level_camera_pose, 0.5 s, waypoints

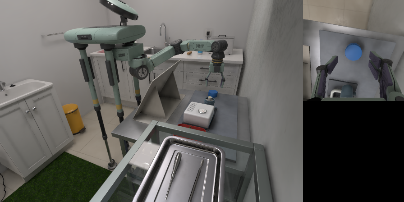R 391 442 991, 0 100 0, 96 0 -29, 82. Base. Camera 544, -3 48 88, 100 6 0
R598611498500600500596500471082 B500500500

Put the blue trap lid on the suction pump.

R598616498500600500596500471082
